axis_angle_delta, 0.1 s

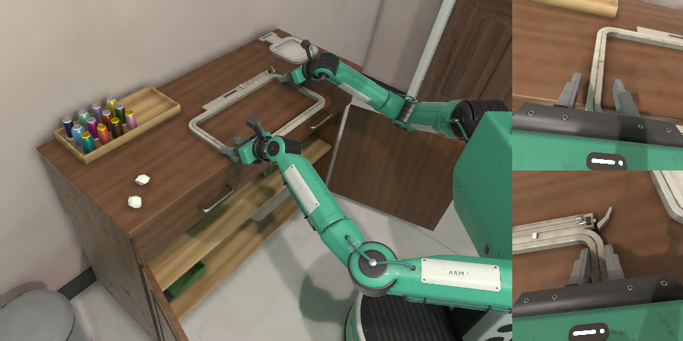R 527 -740 816, 56 -57 -60, -71 -71 1, 23. L 733 -328 843, 63 -62 -47, -70 -71 -1, 48. Camera 765 570 1652, -9 -70 -71, -100 6 6

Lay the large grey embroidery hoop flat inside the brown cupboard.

right position: 0.0 0.0 0.0; rotation: -0.43 -0.50 0.75 0.2; gripper: 0.0
left position: 0.0 0.0 -0.5
